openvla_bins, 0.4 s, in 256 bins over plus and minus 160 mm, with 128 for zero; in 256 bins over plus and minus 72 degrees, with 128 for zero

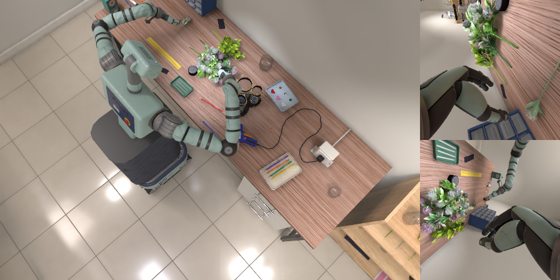R 96 -360 1637, 45 -46 77, -83 -52 17, 4, tips 13 31 104, 18 47 105, 3 47 105. L -218 -745 1949, 41 -32 85, -81 -55 18, 54, tips 13 -6 105, 18 -72 105, 3 -73 105. Base. Camera 1753, 1 -32 -95

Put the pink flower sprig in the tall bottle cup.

128 128 128 128 128 128 13 128 128 128 128 128 128 128 128 128 144 112 167 128 127 127 171 128 132 128 128 125 128 128 128 128 128 128 128
